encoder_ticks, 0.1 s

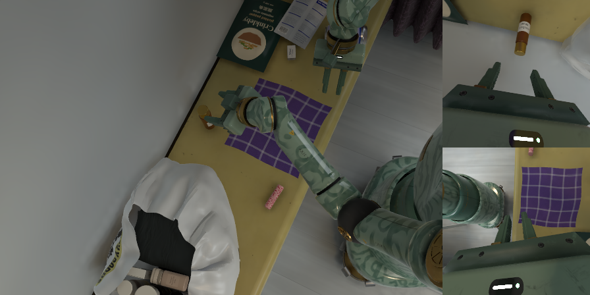R joints 72 43 -93 108 102 -64 152, 396 -88 832, -11 46 -88, 96 27 3, 22. L joints 30 -5 -25 80 -1 -66 48, 635 78 833, 79 -1 -62, 1 100 0, 64. Torso joints 324. Base. Camera 267 389 1890, 27 -20 -94, -87 -47 -15
2862,2534,993,3273,3205,1318,3774,22,2392,1990,1769,2956,2039,1301,2590,64,324,0,0,2048

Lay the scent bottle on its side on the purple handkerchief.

2872,2543,998,3297,3193,1313,3793,22,2386,1978,1784,2987,2032,1289,2573,64,298,0,0,2048
